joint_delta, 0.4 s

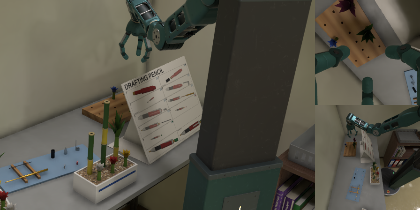R joints -2 43 63 -24 -74 -142, 658 -22 272, 0 0 -100, -81 59 0, 60, tips 0 -38 152, 33 19 152, -33 19 152. Torso joints 833. Base. Camera -1099 755 988, 80 -41 -43, -41 -91 10

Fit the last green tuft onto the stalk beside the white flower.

R500499505501496498501t500500500i500500500m500500500 T486 B500500500
